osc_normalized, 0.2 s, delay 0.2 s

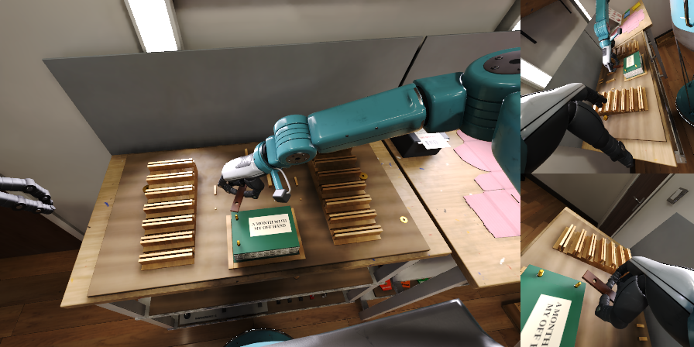R 448 -35 901, 0 0 -100, 47 88 0, 5, tips 18 33 106, 19 60 108, 6 45 63. L 361 330 1055, 0 0 -100, -49 87 0, 96, tips 15 12 123, 21 -106 124, 4 -106 125. Base. Head -12 52. Camera 132 -16 1383, 60 -13 -79, -20 -98 0

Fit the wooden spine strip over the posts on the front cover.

[-0.156, 0.047, -0.036, -0.012, 0.000, 0.226, 1.00, 0.000, 0.000, 0.000, 0.000, 0.000, 0.000, 0.000, 0.000, 0.000, 0.000, 0.000, 0.000, 0.000, 0.000, 0.000, -1.00, 0.000, 0.000, 0.000, 0.000, 0.000, 0.000, 0.000, 0.000, 0.000, 0.000, 0.000, 0.000, 0.000, 0.000]
